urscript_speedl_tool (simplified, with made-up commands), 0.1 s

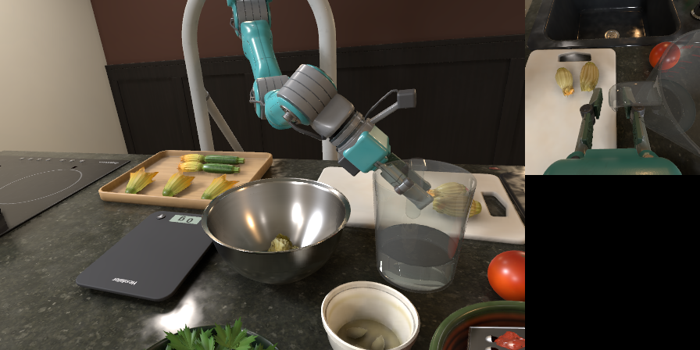R 222 267 499, 70 67 -24, -32 0 -95, 34. Camera 1243, -4 40 92, 100 10 0

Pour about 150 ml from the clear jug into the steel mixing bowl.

speedl(in_tool([-0.002, 0.010, 0.000, -0.05, 0.03, 0.01]), a=5)
rq_move(216)
